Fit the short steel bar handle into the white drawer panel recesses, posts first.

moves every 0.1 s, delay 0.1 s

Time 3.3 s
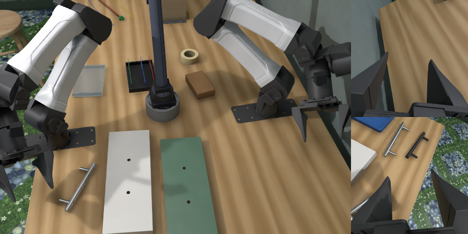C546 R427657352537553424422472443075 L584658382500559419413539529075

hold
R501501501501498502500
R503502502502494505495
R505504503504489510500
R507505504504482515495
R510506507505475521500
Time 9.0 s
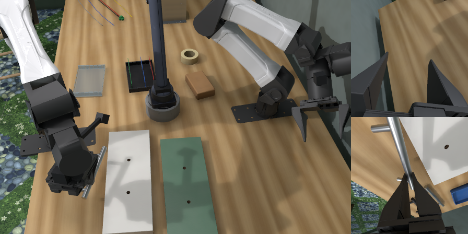C546 R455671368517597484594479474011 L584658382500559419413539529075

R533487506493489465500
R533490506492490465500
R533492506492490464500
R530495506494491467500
R525498506496491471500
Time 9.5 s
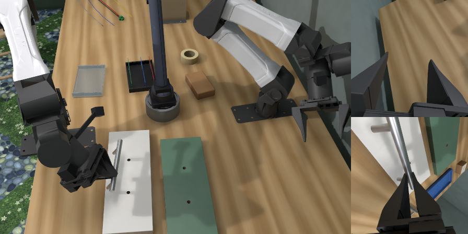C546 R468668371563575482575435490011 L584658382500559419413539529075

R519498505497493477500
R514498504498495483500
R509498503
R505498501500499494500
hold
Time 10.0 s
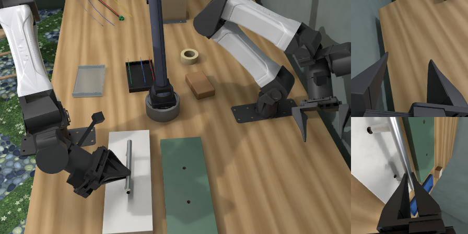C546 R474668373580558484558419499011 L584658382500559419413539529075

hold
R502499501501499497500
R502501501500498497500
R502503501499498497500
R502504501
R502505502499498497500
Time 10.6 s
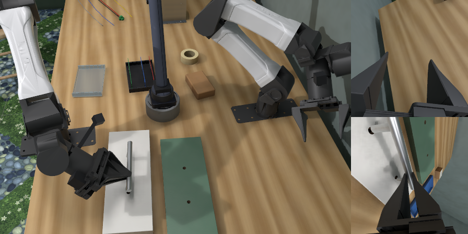C546 R474670373581557485558418499011 L584658382500559419413539529075

R502506503
R501505502
R500506501502500497500
R499507502503501496500
R497507504503501494500
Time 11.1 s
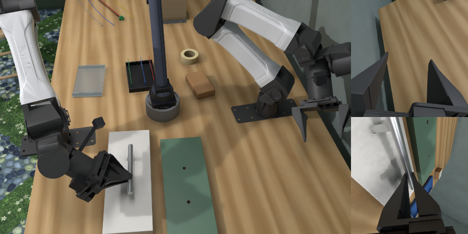C546 R474672372582555484556417501011 L584658382500559419413539529075

R495508504503501492500
R494509503504501491500
R493511503504502490500
R492513503504502491500
R492513503504503493500
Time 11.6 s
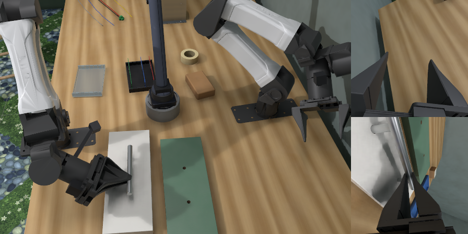C546 R473672372589543485544410501011 L584658382500559419413539529075

R493514503504503496500
hold
hold
hold
R498506502502502502510
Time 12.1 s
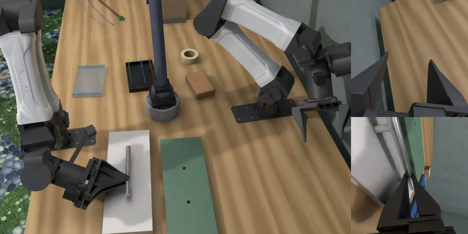C546 R472672372593533485533406501011 L584658382500559419413539529075

R499501501500500500519
R499500501
hold
hold
R499500500
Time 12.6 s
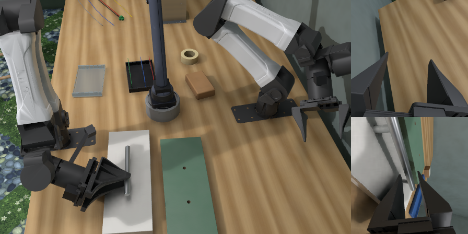C546 R472672373593533486533406501030 L584658382500559419413539529075

R496497498499500500500
R493493496498500500500
R488488494498501502500
R485483492497502505500
R484476493497502510500
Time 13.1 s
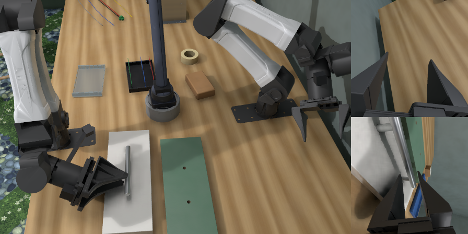C546 R470672372593534485534406500030 L584658382500559419413539529075

R485471495497502514500
R487468498497500517500
R488470501497499518500
R490475502498499516500
R493481502498499512500
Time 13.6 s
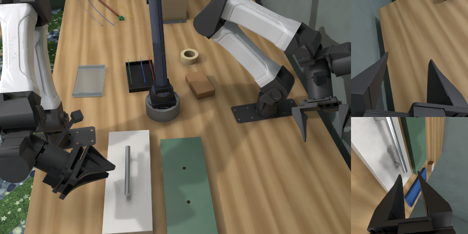C546 R464661370585550482551414503030 L584658382500559419413539529075

R496488502
hold
hold
hold
hold
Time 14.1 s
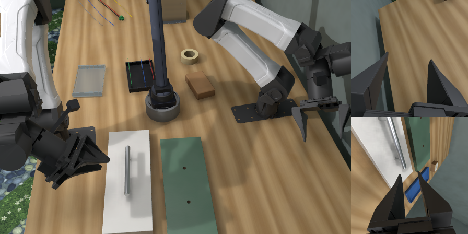C546 R462657371580558483559420503030 L584658382500559419413539529075

hold
hold
hold
hold
hold
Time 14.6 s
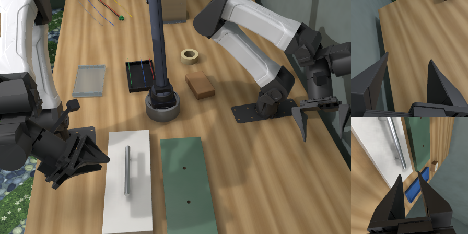C546 R462657371580558483559420503030 L584658382500559419413539529075

hold
hold
hold
hold
hold
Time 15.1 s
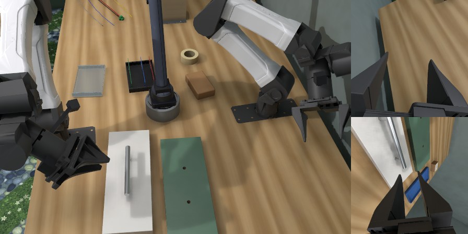C546 R462657371580558483559420503030 L584658382500559419413539529075

done
